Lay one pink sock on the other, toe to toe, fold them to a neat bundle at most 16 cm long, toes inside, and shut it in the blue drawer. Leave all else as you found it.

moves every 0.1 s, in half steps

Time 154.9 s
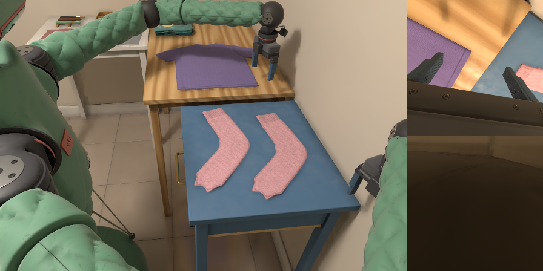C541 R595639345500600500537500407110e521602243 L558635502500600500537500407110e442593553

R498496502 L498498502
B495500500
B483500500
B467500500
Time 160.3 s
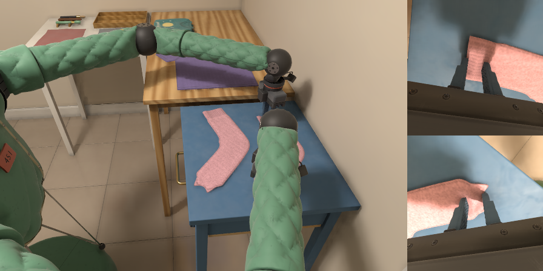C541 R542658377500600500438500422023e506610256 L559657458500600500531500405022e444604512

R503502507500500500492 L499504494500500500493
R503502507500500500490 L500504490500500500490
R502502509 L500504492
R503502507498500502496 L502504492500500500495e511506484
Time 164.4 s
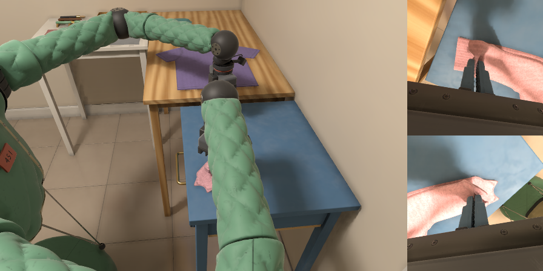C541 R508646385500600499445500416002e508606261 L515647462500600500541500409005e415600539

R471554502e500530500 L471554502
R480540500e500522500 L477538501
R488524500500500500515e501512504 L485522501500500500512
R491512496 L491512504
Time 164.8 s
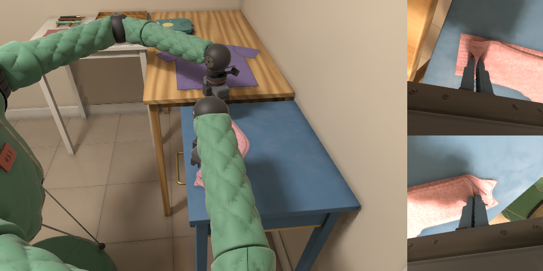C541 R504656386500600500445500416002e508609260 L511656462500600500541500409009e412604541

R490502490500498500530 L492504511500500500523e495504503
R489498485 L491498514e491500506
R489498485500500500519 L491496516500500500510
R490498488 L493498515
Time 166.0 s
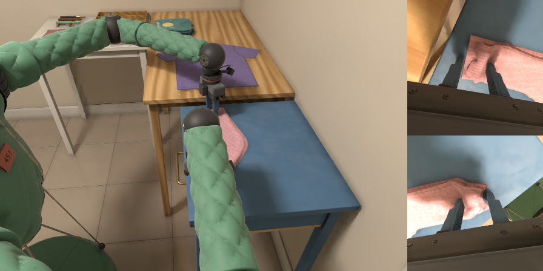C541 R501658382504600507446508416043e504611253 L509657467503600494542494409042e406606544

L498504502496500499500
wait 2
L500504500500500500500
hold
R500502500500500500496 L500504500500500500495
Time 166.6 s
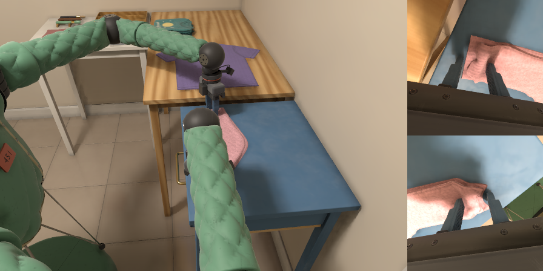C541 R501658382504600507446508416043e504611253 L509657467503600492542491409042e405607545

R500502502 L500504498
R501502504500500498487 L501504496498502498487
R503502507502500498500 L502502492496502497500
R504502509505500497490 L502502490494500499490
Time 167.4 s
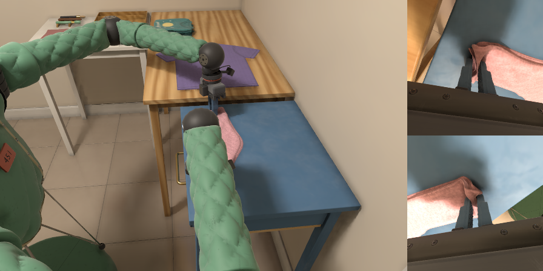C541 R502657384508599512447514417010e504612253 L510657464506599488541486410011e405609545

R504502509500500500495 L502504488
R504502509 L502504492
R504494509495500503500 L502500492498500500500
R504482509491500506500 L501494494494500499500
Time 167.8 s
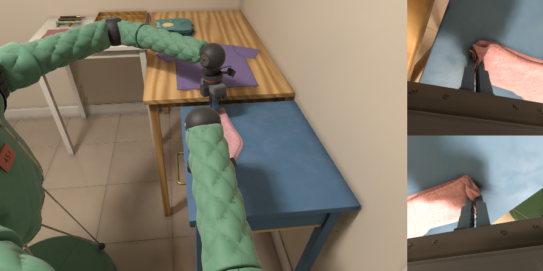C541 R504657386507599511446513417006e505612255 L511657463506599487541486410004e406609544

R508466512486500509490 L501488496491500496500
R511452517484498509500 L498482498487500493500
R515446526488496508500 L498484498482500490500
R519444537493492505500 L499488496476500489500e471522514
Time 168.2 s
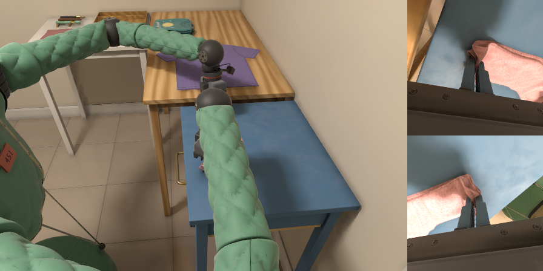C541 R506649389500600501447501415005e509607264 L511655462510597478540476412004e402611546

R524444542496490501500e521472555 L498490498472500486500
R527448546496488499500 L498488498472500486500
R530456555494482499500 L498488498470500486500
R531472559489474502500 L501492496472500488500
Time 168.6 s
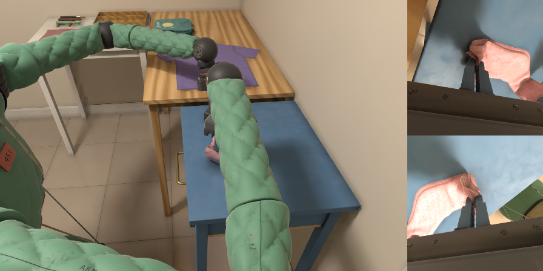C541 R512639399500600498455498411005e514601276 L511653461518590460537456418004e394615550

R532482564487468502500e522474594 L500494498476500489500
R528492565485468503500e517450595 L498494498483500492500
R518510561483468503500e513454595 L498492498
R508524561483468505500e510456602 L498494498496500497500
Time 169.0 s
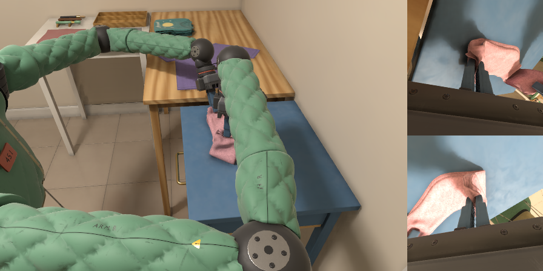C541 R518638413498599487476487404005e517592294 L511652461523583449534444424004e389620551

R502538560483470505500e508478602
R503540558483474503500e503476597
R502542551487482503500e500480592
R501540547489490502500e498492579
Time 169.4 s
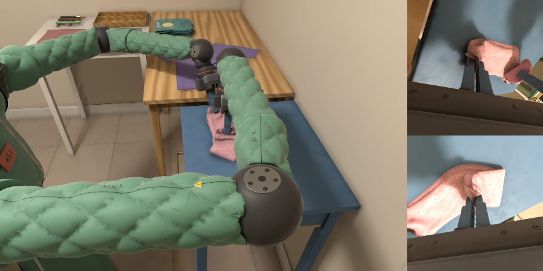C541 R519647425499597474495474404005e518585313 L511653461523582448534443425004e389620551

R499532535494496501500
R499524524496498499513
R501508516
R499496516504500499529
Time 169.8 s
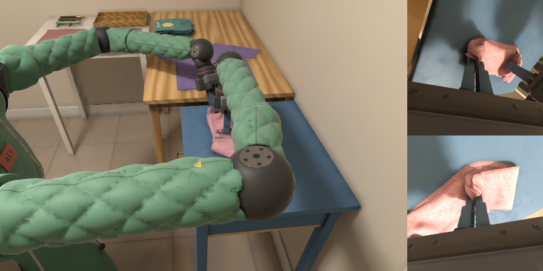C541 R519653432499595470497470405005e518586322 L511652461523582448534443425004e389620551

R499490516510500500500 L498496498
R498488518516500499500
R500490518518498500500
R500490522523498499500
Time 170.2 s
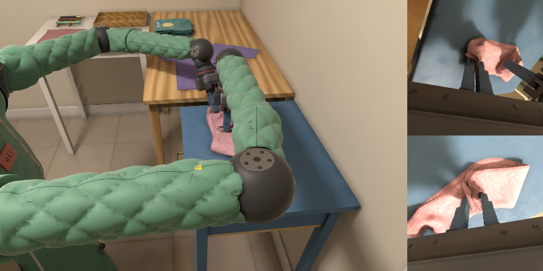C541 R519651436499598480497480402033e518587321 L511652461523582448534443425004e389620551

R499498524523500499500
R499504524523500499500
R500510522520500500500
R498514518518500500500
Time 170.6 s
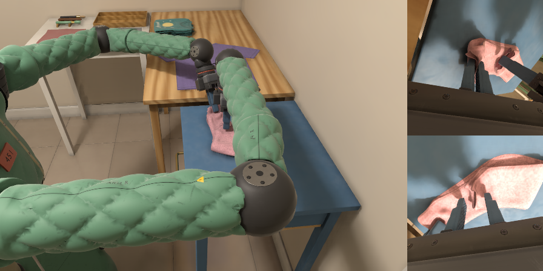C541 R520652441500600495497495400034e518591318 L511652461523582448534443425004e389620551

R500514512
R499504506504500501497
R498472498e499490504
R498440487
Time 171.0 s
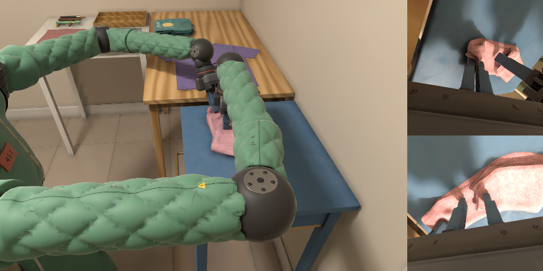C541 R520652443500600499497499400031e519592317 L511652461523582448534443425004e389620551

R499426467500500498497
R497440454
R499462463
R499486485
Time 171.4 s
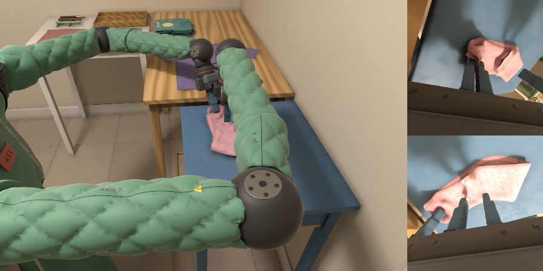C541 R519640436501600500497500400028e518586310 L511652461523582449534443425004e389620551

R498496498500500502500
hold
hold
hold
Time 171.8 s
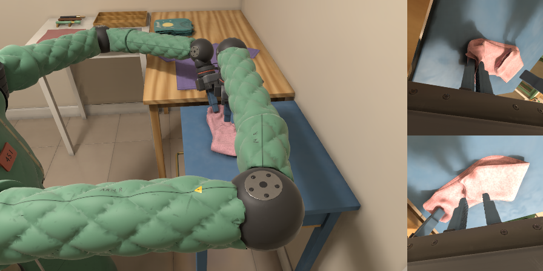C541 R519640436500600500497500400028e518586310 L511652461523582448534443425004e389620551

hold
R499498496 L499498496
R501498494 L501498494
hold
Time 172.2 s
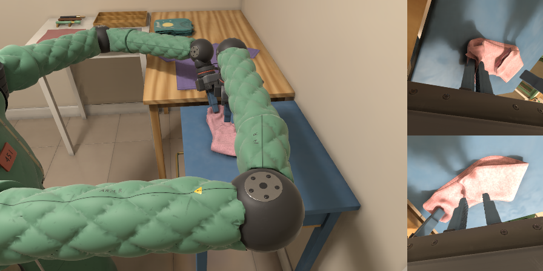C541 R519640436500600500497500400028e518586309 L511652461523582448534443425004e389620551

L499496496
hold
L498496498
hold
hold
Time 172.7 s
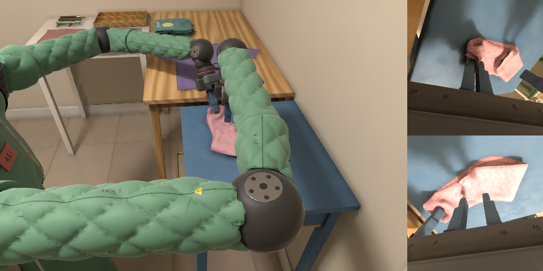C541 R520640436500600500497500400028e518586309 L512652461523582448534443425004e389620551

R486494487498488498500 L502488490511502504500
R475490474497474495500 L508478479525504509500
R462486458495460493500e498490479 L513464464538506516500
R453486448493450493500e497488473 L517456458549508520500
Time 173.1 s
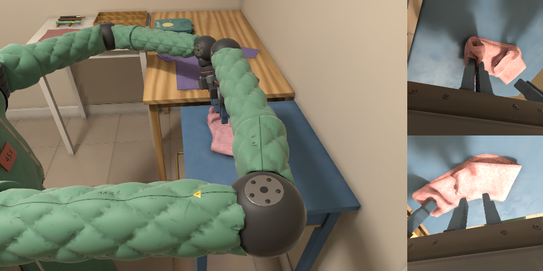C541 R515639431503600498513497401028e518585306 L513649457517590461535457417004e399614547

R446482444491442492500e496486469 L517450455557510522500
R446484446491442492500e496490471 L517450455555510519500
R444482446491440492500 L519456449548518514500
R445484450491442492500 L520466443541524508500
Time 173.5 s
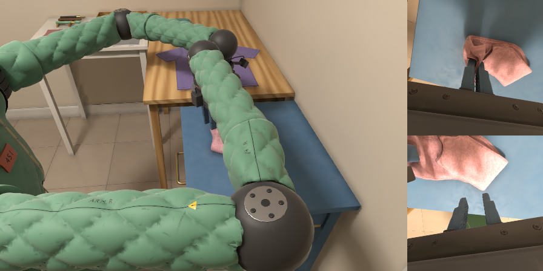C541 R505636420511599495552490415028e516581298 L517640448504600495528494404004e421597534

R441496461491442492500 L520478435535528507500e590450420
R433512480488438487500 L521486427536524512500
R440530494489438485500 L513500425534534505500
R437546508488438487500 L498516428534534503500
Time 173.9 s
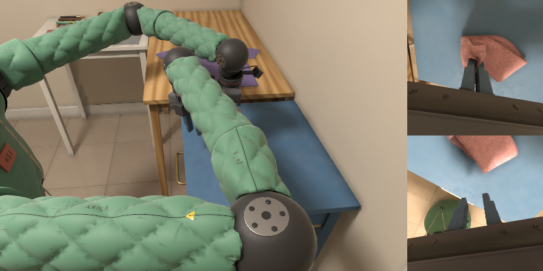C541 R492639415518598496581483444028e516581296 L521637434503598517506517402004e436588520

R438550514490442490500e508514542 L489526432530536502500e557472430
R437550518490442490500 L485530436532530502500e554448423
R438548516488442489500 L486530438529522500500e550454426
R438550514491442492500 L486534446518514500500
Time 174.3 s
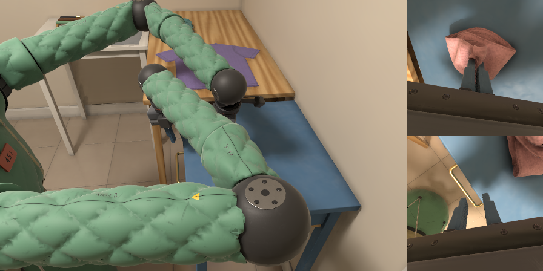C541 R480650417526596499595474484028e517583305 L519644421507593537484537409004e447579506

R449542512493452494500 L490532461512506500500
R463530511495466495500 L493526472508502500514
R480514506496482497500 L494514480500502500500
R491502502 L493508484494500501532
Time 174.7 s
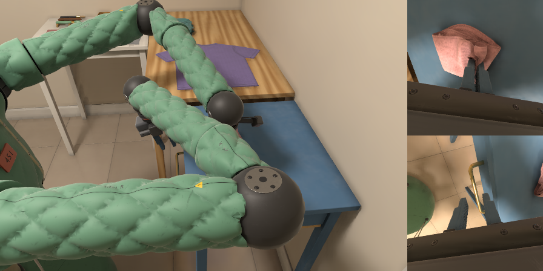C541 R472657419530596503595470510028e518586311 L517650414508590542481543412011e451580499

L493502486483500503500
L493504482473500505505
R498498502 L493502476464500507500
L492504470460500508500
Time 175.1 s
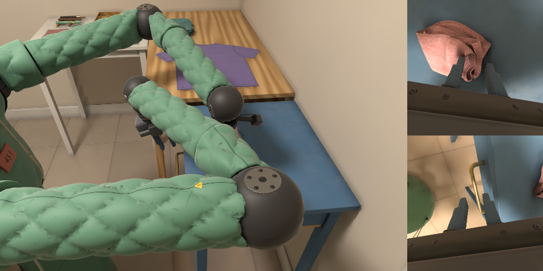C541 R472657419529596503595471510028e518586311 L516651410505597525480526405037e449586504

L492504470462500507500e487550526
L493506474466500505500
L494510478476500505500
L495514487487500503500
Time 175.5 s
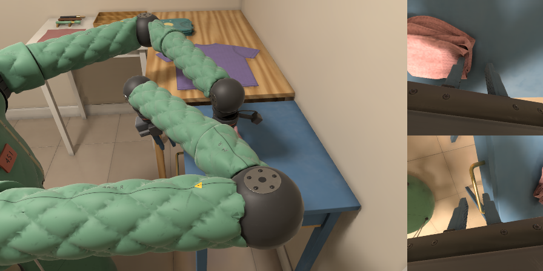C541 R472657420529596503595471510028e518586311 L515653404500600503479503402037e447595508

L496510489494500501500
L497498493498502500507
L498474500500508500500
L499452504500516500512
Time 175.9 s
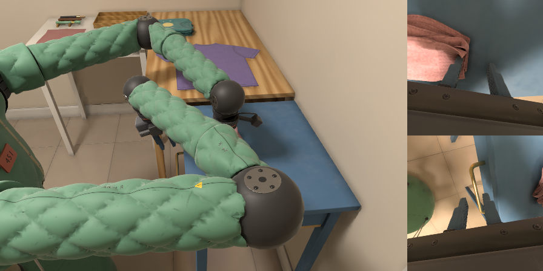C541 R472657420529596503595471510028e518586311 L515653403500600500477500403044e447596508

L500442512500530500500
L500448520500546500512
L502466529500558500500e489496514
L503482535500568500511e486502518
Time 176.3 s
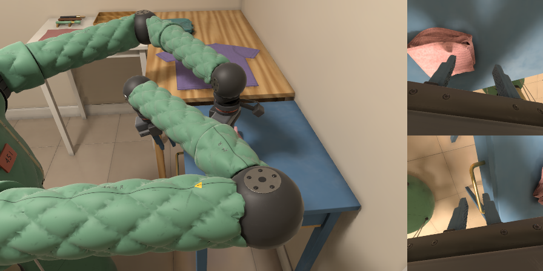C541 R472657420529596503595471510028e518586311 L515643407500600500449500414067e445592511

L505490538500574500500e486506518
L503492537500574500512
L503490537500572500500
L503490537500572500512
